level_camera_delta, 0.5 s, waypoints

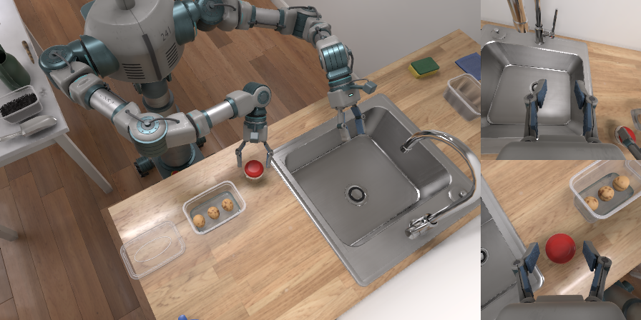R 53 917 458, -1 77 -64, -100 1 3, 77. L 333 793 498, 33 61 -72, -84 -16 -51, 50. Base. Camera 991, 1 89 46, 100 -1 0

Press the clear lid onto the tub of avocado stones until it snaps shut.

R432440450498480496500 L371512437503501502500 B500500500
